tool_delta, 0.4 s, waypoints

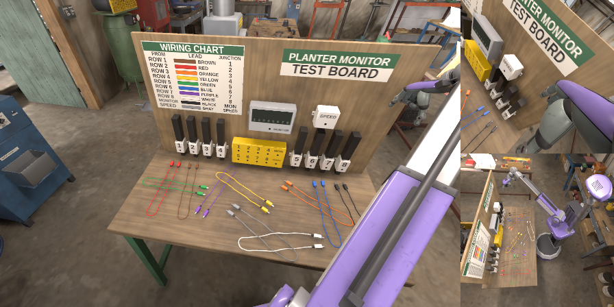R 588 373 615, 0 100 0, -19 0 98, 65, tips 15 -10 122, 16 103 119, 6 36 87, -9 32 79, -18 32 71. Base. Camera 1692, 0 67 74, 100 0 0

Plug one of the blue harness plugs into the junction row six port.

R538513587497514547501t500500500i500500500m500500499r500500499l500500500
